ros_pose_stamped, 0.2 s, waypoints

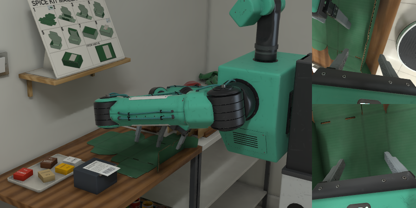R 592 -109 853, -1 41 -91, 100 2 0, 100. L 445 -55 913, 38 -1 -93, -93 0 -38, 76. Base. Camera -469 1473 1652, 51 -80 -31, -84 -54 1
right_pose: {position: {x: 0.5916, y: -0.1094, z: 0.8531}, orientation: {x: -0.685, y: -0.698, z: -0.146, w: 0.151}}
right_gripper: {position: 0.1000}
left_pose: {position: {x: 0.4449, y: -0.0549, z: 0.9134}, orientation: {x: -0.694, y: 0.695, z: -0.140, w: 0.131}}
left_gripper: {position: 0.0760}
base: {forward: 0.0000, left: 0.0000, turn_left: 0.000}

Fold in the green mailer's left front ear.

right_pose: {position: {x: 0.5410, y: -0.1253, z: 0.8472}, orientation: {x: -0.684, y: -0.698, z: -0.146, w: 0.153}}
left_pose: {position: {x: 0.4010, y: -0.0374, z: 0.9078}, orientation: {x: -0.702, y: 0.702, z: -0.089, w: 0.082}}
base: {forward: 0.0001, left: 0.0000, turn_left: 0.000}
